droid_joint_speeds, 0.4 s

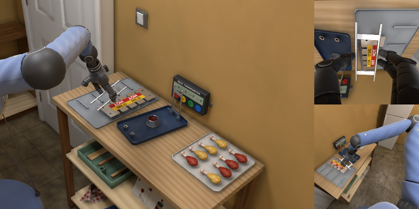R joints 122 32 -108 127 -60 3 63, 664 -5 143, 28 26 -92, -56 83 6, 61, tips 0 -42 176, 15 41 178, -15 42 178. Torso joints 575. Base. Camera 699 -1429 1103, 11 81 -58, 99 -9 6

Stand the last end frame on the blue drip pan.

[-0.03, 0.59, -0.11, 0.29, 0.14, -0.56, -0.29, 0.69, 0.000, 0.000, 0.000, 0.000, 0.000, 0.000, 0.000, 0.000, 0.000, 0.002, 0.000, 0.000, 0.000]
